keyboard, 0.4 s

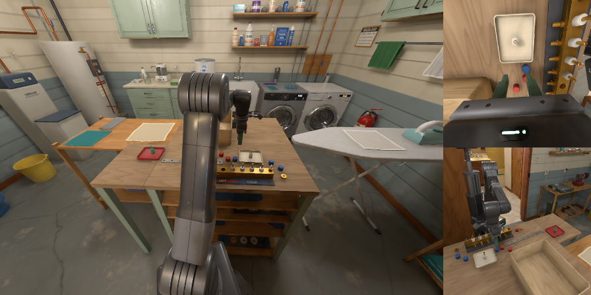R 97 432 669, 0 100 0, -5 0 -100, 37. Base. Camera 1415, 0 58 81, 100 0 0

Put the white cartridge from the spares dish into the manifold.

> d61 f26 s5
